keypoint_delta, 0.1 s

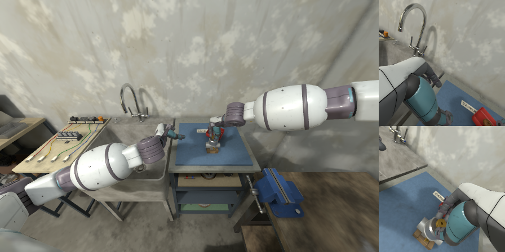R 146 514 546, 0 100 -1, -22 0 98, 18, tips 21 37 153, 34 75 154, 9 77 154. L -67 463 521, 63 57 54, 66 -1 -75, 45, tips 21 -13 153, 21 -103 155, 9 -55 92. Camera 654, 0 62 78, 100 0 0

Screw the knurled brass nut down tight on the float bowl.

R501501501488500514512500486t501508498i499495499m499495499 L500500500498501503504501496t500500500i500499500m500500500
